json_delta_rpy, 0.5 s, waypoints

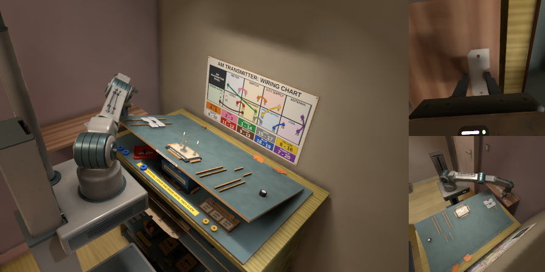R 462 593 862, 0 0 -100, 3 -100 0, 37. Base. Camera -189 -739 1700, 59 58 -56, 73 -68 7

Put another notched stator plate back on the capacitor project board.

{"arm": {"position": {"x": 0.2, "y": 0.4, "z": -0.1}, "rotation": {"roll": 0.4, "pitch": 0.3, "yaw": 0.0}, "grip": 0.21}, "base": {"forward": -0.1, "left": 0.0, "turn_left": 0.0}}
